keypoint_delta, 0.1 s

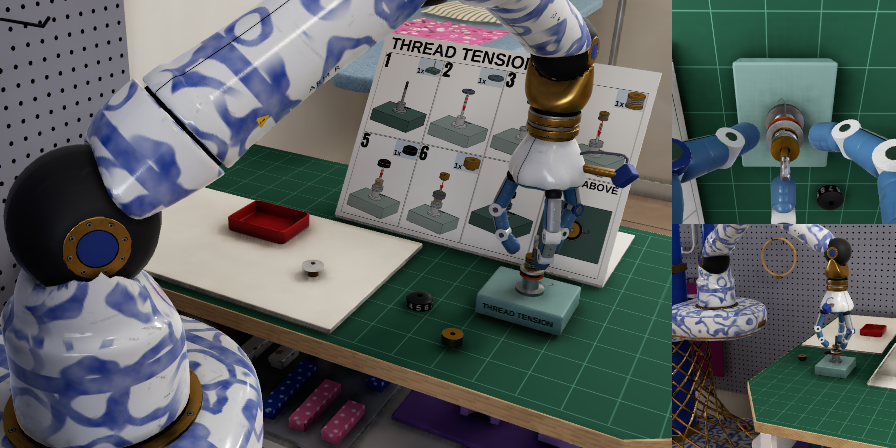R 260 461 932, 0 100 0, -86 0 -51, 39, tips 0 -27 147, 24 14 147, -25 14 147. Base. Camera 551, 1 42 91, 100 -2 0

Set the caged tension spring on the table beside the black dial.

R500508500500500500500501500t500500500i500500500m500501500 B500500500
